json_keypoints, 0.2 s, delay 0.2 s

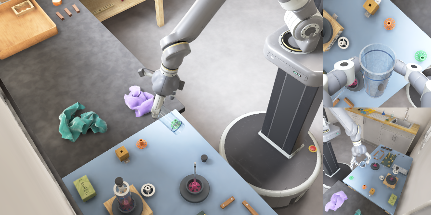R 675 -141 1110, 30 -5 -95, -79 -57 -22, 46, tips 0 -35 175, 30 95 176, 0 34 178, -30 95 176. Base. Camera 1152 559 2192, -35 -51 -79, -77 63 -6
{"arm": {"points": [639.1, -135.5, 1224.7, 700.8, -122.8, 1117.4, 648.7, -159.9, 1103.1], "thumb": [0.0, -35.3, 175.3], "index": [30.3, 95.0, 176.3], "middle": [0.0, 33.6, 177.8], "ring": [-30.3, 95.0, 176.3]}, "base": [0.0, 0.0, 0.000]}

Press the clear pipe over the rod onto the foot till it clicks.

{"arm": {"points": [623.5, -62.0, 1251.0, 696.5, -64.5, 1152.5, 663.4, -101.3, 1141.8], "thumb": [0.0, -7.1, 165.7], "index": [30.3, 95.8, 175.8], "middle": [0.0, -8.4, 159.9], "ring": [-30.3, 95.8, 175.8]}}
